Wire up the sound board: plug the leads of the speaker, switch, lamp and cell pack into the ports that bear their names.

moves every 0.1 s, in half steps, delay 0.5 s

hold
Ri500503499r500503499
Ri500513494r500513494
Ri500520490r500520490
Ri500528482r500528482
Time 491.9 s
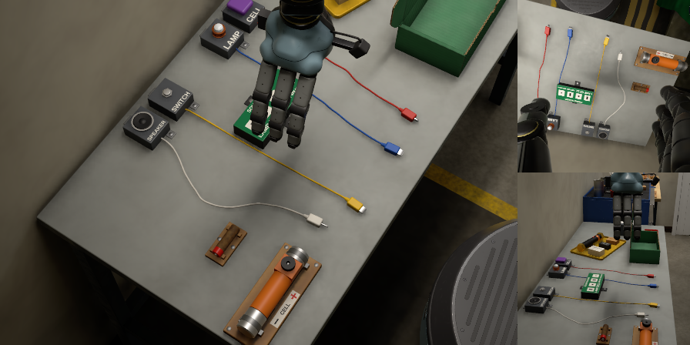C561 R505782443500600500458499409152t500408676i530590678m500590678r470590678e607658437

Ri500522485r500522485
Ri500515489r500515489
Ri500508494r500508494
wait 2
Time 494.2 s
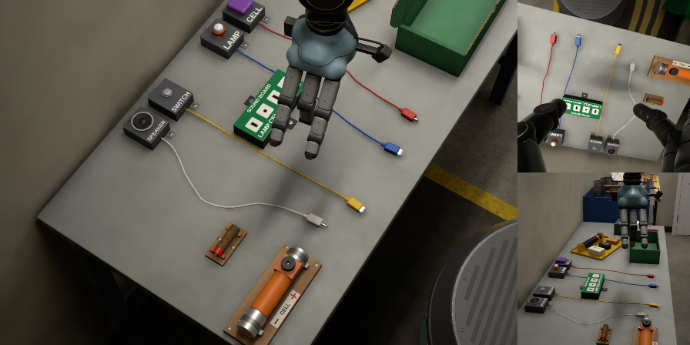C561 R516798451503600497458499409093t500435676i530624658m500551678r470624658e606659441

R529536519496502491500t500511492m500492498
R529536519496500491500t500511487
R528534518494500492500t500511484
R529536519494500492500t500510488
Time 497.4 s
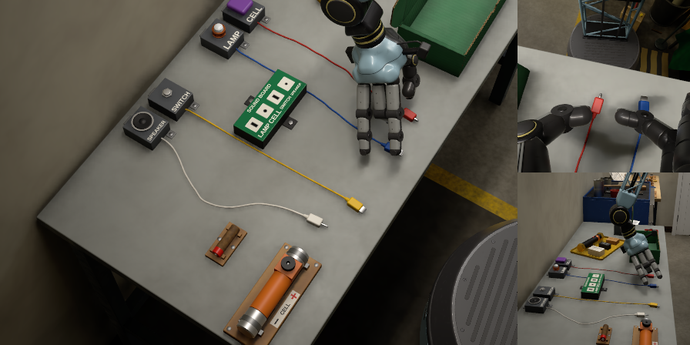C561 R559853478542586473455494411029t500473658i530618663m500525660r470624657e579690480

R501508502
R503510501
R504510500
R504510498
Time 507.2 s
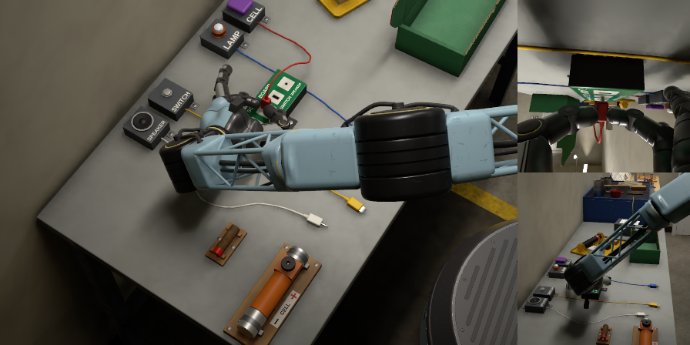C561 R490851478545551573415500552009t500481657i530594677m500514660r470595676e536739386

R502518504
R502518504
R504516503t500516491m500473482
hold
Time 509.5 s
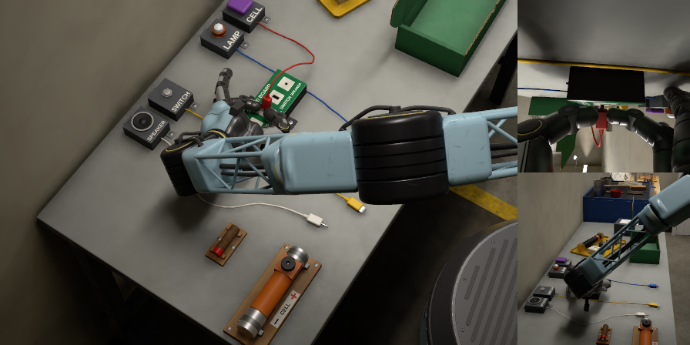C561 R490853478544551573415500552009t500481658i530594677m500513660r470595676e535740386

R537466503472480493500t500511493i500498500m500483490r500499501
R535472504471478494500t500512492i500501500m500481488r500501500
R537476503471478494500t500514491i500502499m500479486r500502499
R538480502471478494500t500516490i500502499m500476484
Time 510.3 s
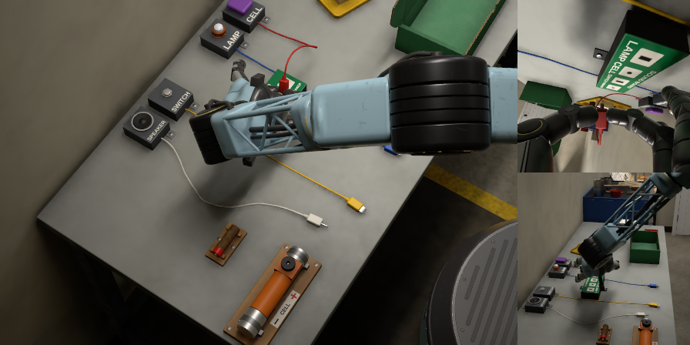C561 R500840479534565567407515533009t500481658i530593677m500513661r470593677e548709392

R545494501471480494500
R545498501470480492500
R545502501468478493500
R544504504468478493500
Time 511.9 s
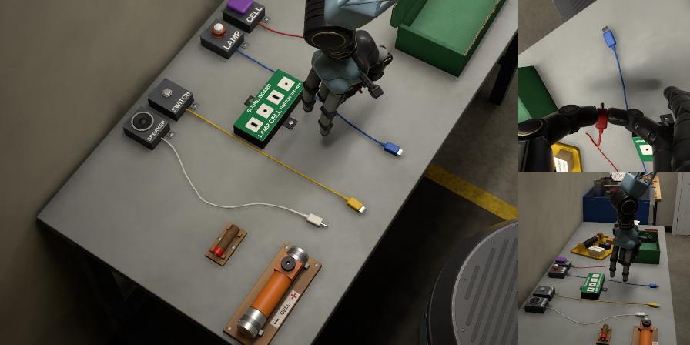C561 R537839479524596512419526448009t500481659i530594677m500513661r470594677e579675447

R539520504468480493500
R535524504470480492500
R531530501470478492500
R531534501472480493500
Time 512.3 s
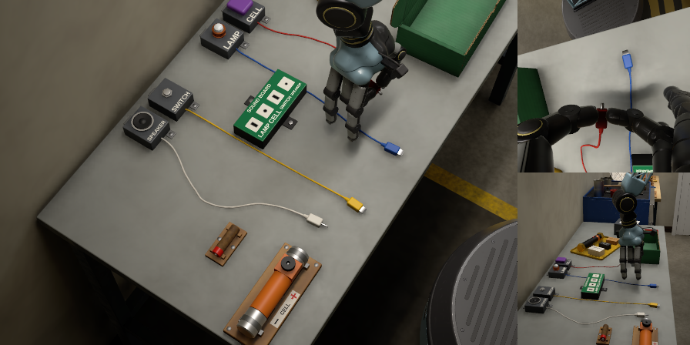C561 R546841480529596495430517430009t500481659i530594677m500513661r470594677e582677461

R530538503478484495500
R521538501488490497500
R513534499495496498500
R505520497t500516490m500477485
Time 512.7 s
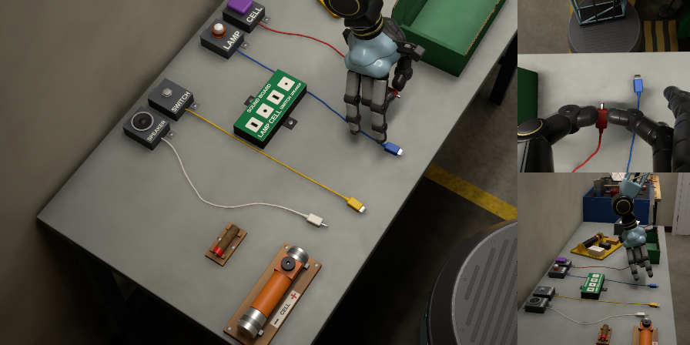C561 R554846480536591479444504418009t500481659i530594677m500513661r470594677e583684475

Rt500513492i500497501m500482489r500498501
R501500502t500509494i500496501m500487493r500496501
Ri500498501m500488493r500498501
Ri500501500r500501500
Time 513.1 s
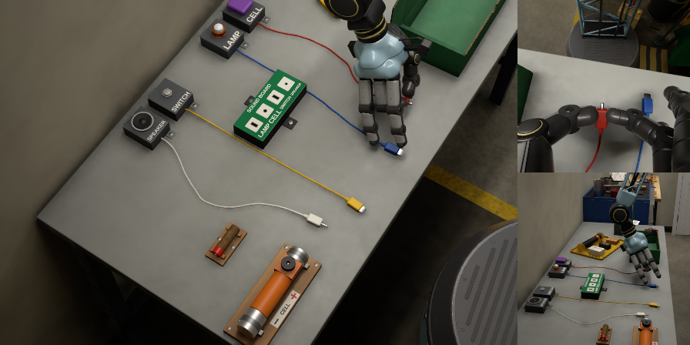C561 R559854480541586471453494412009t500481659i530594677m500513661r470594677e580691483

hold
R499502498
R500508500i500501499r500501499
R500512500
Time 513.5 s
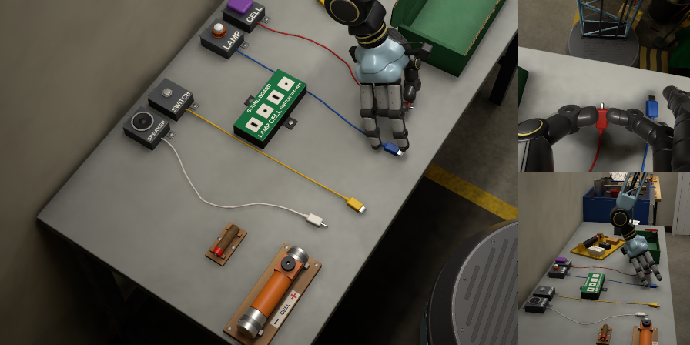C561 R560855480542586471453494412009t500481658i530591678m500513661r470591678e580692484

R500512500
R500510500t500509495m500486492
R500500500t500510495i500501500m500484491
Rt500511494m500482490
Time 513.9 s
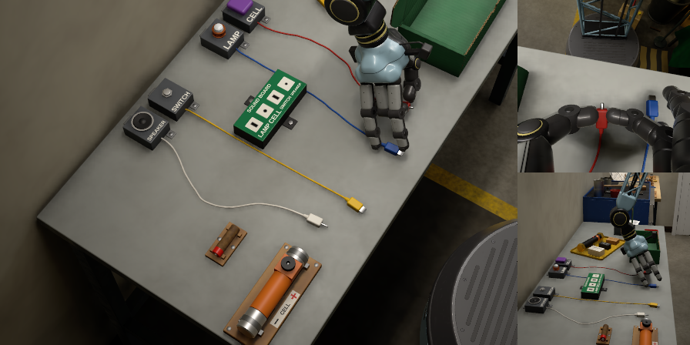C561 R560856480542586471453494412009t500481658i530593677m500513661r470594677e580692484

hold
hold
hold
hold
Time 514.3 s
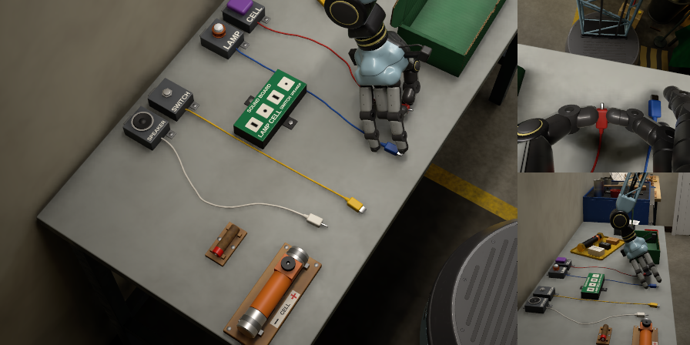C561 R560858480541586471453493412009t500481658i530594676m500513661r470595676e579693485

Rt500510494m500485491
Rt500504498m500493497
Rt500499500m500500501
Rm500501500
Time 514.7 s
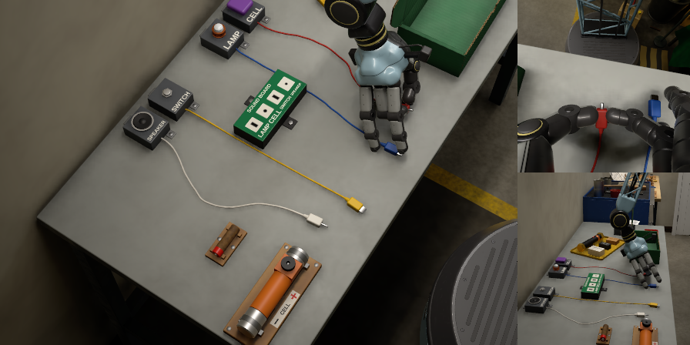C561 R560857480541586471452493412009t500481659i530595676m500513661r470594676e579693485

Rt500499500
Rt500498500m500502499
Rt500497500m500503500
Rt500494500i500507497m500507500r500506497
Rt500493500i500517491m500510500r500512494
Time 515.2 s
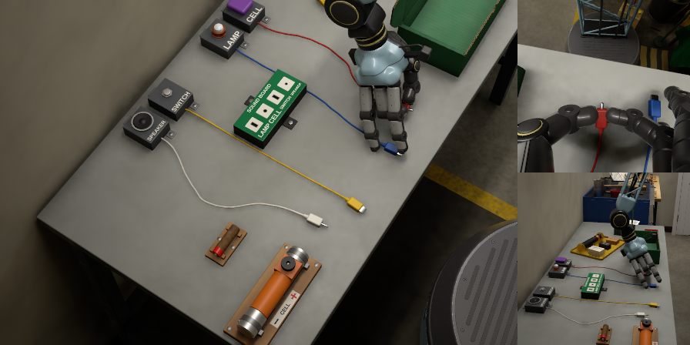C561 R560857480541586471453493412009t500480659i530595676m500513662r470594676e579693485

Rt500495499i500517490m500508499r500526485
Rt500498499i500516490r500519488
Ri500514490m500501499r500516488
R500498500t500501500i500512490r500505495
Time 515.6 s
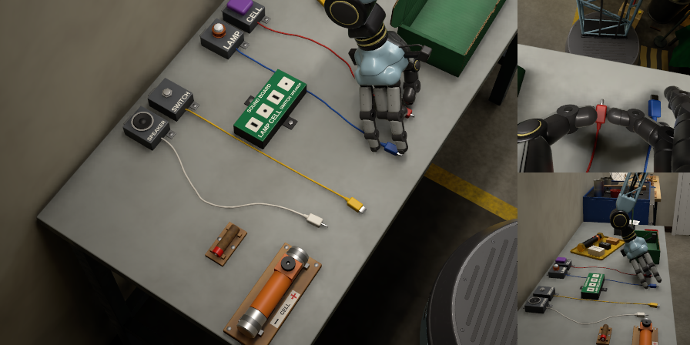C561 R560857480541586471453493412015t500478659i530596676m500516661r470595676e579693485

R490494502r500510491
R480490505i500504496
R480492505i500505496
Rr500505496
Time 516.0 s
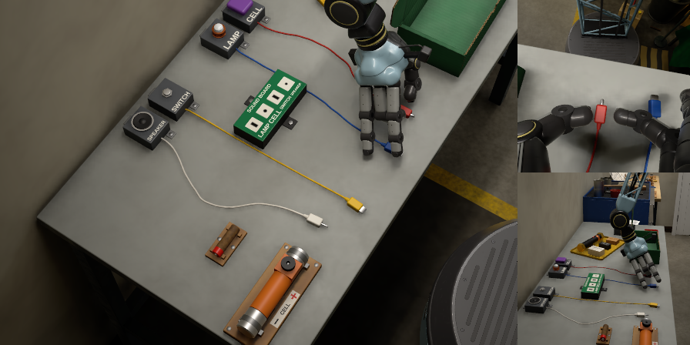C561 R560857480542586471452494412027t500473658i530617664m500524660r470616664e579693484

Rr500505496
Ri500504496
Rr500501499
R502502499500504500500r500501499
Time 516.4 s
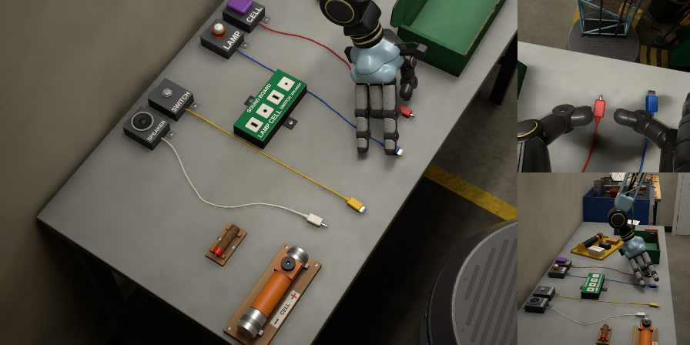C561 R556856481542586471453494412026t500474658i530620661m500523660r470621660e579693484

R506506499500506500500i500504496
R509510500500508500500
R506510499500508500500
R506510499501510502500
R506510499501510502500i500504496
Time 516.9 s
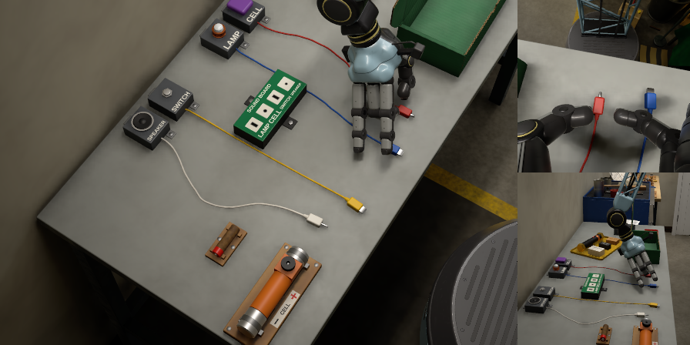C561 R556856481542586471452494412026t500474658i530622659m500523660r470624658e579693484

R506510499
R503510501
R500510500i500503497
R500510500
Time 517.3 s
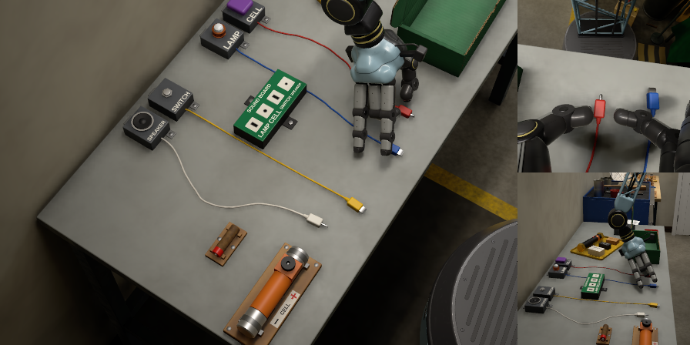C561 R558858480540586469447494415026t500474658i530622659m500523660r470623658e579694486

R500510500
R500508500i500503497
R500506500
R500506500
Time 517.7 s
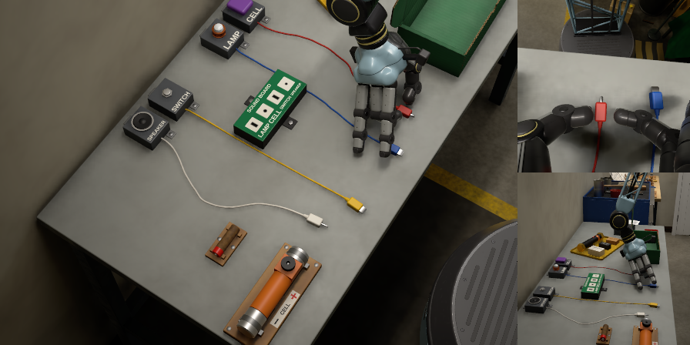C561 R559860480538587468444494417026t500474658i530622659m500523660r470623658e579695487

R500500500r500499501
Ri500503497
hold
hold
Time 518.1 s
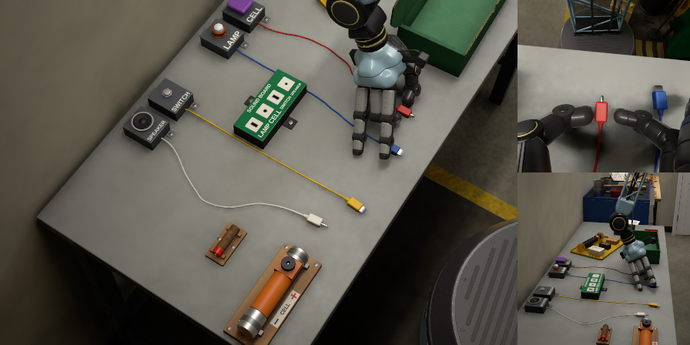C561 R559862480538587468444493417026t500474658i530621660m500523660r470624658e578697488

Ri500503497
hold
Rt500501500i500505495m500499500r500501499
R500502500t500505500m500495500
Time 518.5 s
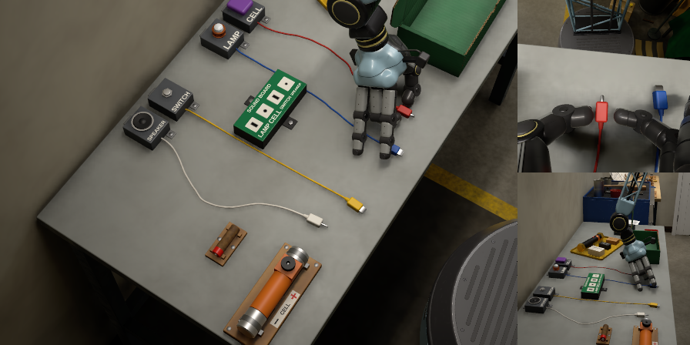C561 R559862480538587467444493417026t500474658i530620662m500523660r470624658e578697488

R500506500
Rm500495500
Rt500503500m500495500
Rm500495500
Rt500503500m500495500
R499504498t500499500m500498499
Rt500501499i500503497m500496497r500497502
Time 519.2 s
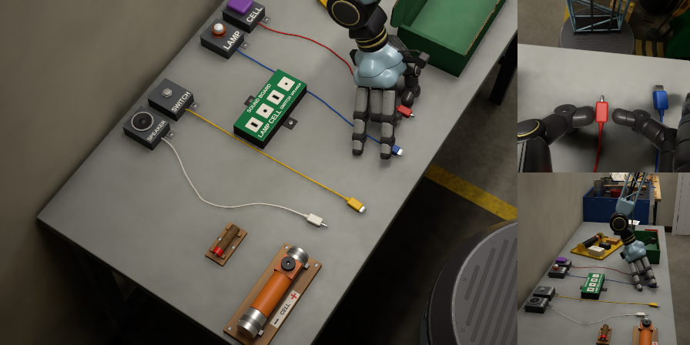C561 R559862481538587467444493417018t500478657i530619662m500520660r470625657e578697488

Rt500503498i500498501m500493496r500493506
Ri500495504m500494496r500489509
R500504500501502497500t500505498i500494504m500493497r500488509
Ri500496503r500488509
Rr500488509
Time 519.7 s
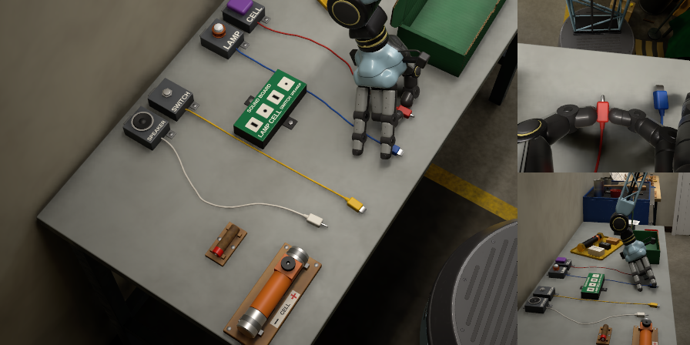C561 R559862481538587467444493417014t500479657i530619662m500516660r470624657e578697488

Ri500501500
R504504503t500505498m500491496
R497490504503500496500t500510495i500502498m500484491r500492506
R488472503502500499500t500515492i500499500m500476486
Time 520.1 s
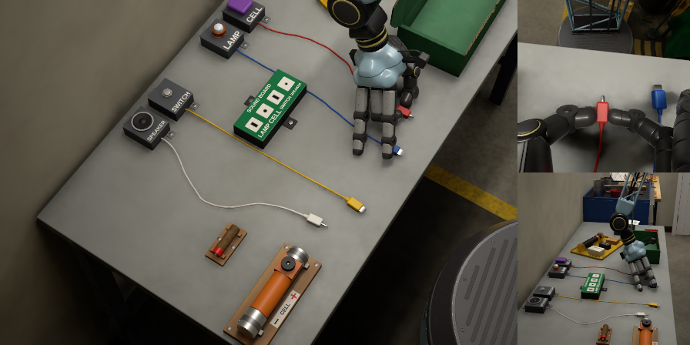C561 R558862480536587466444491418012t500479657i530609669m500515659r470620661e579697489

R479458503509506500500i500496502m500477485r500495504
R473450504515512499500i500493504m500477487
R470452503522516501500t500512494i500492505m500482490r500501499
R471460505528520502500t500513493i500493504m500479488
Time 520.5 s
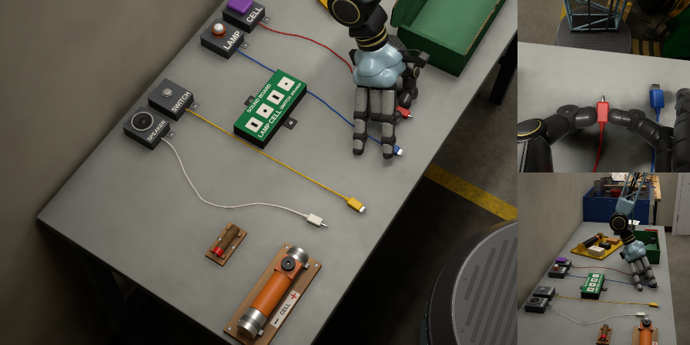C561 R558862480536587465444490418012t500480657i530608670m500515659r470617663e580696489

R470468503530520503500t500515492m500477486
R468474502530520503500m500476485
R464480499531522505500
R462482500531522505500i500499500
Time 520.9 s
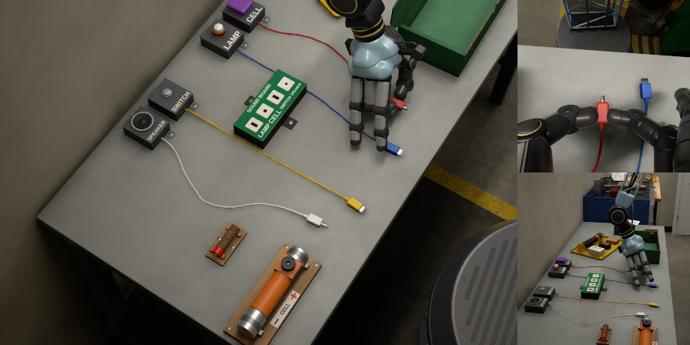C561 R553853481533589470440495421010t500481657i530604672m500514659r470608671e583688481

R462484498530520503500t500515491
R461488496530520503500i500498500
R461490496531520505500i500497501
R461490496531520505500
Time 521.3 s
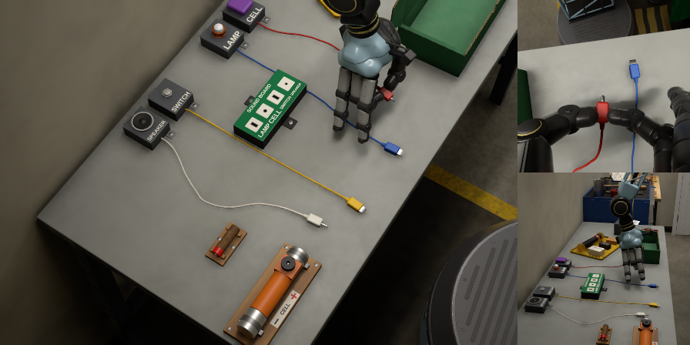C561 R546846482527595485428510432010t500481657i530599675m500514659r470603674e582680467

R458490495531522505500
R458490495530522503500
R459490497530520503500
R459492497531520505500
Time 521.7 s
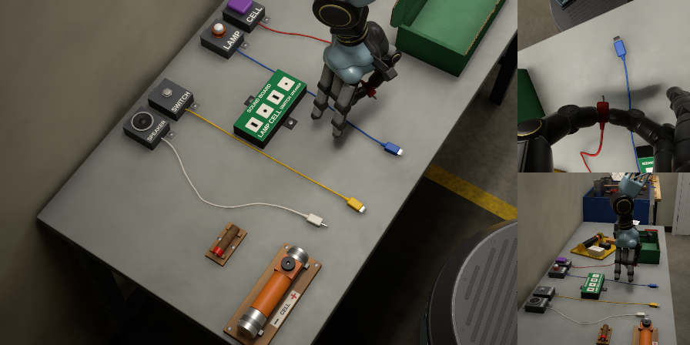C561 R538844482522597502417520448010t500481657i530597675m500514659r470602674e577677452

R459494497533520504500
R458494495532520503500
R458494495532520503500
R459494497531522505500
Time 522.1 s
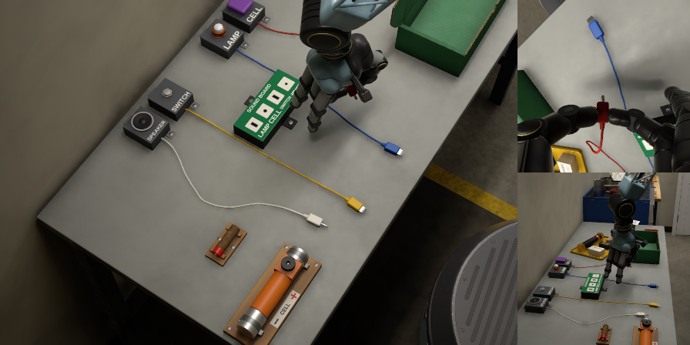C561 R529841481521596520409527467010t500481657i530595676m500514659r470602674e571679435

R459496497531522505500
R457498498532520503500
R457498498532520503500e458562420
R459498497532520503500e462564423
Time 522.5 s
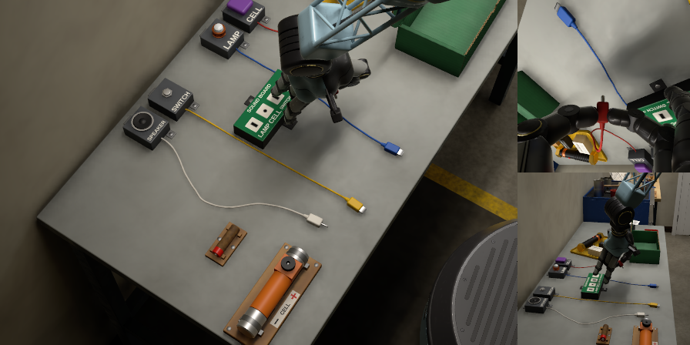C561 R520839481522590537405528488010t500481657i530595676m500514659r470602674e563685418

R459500497532520503500e461568432
R457502498531520505500e463572440
R457502498531522505500e464576446
R459502497530522503500
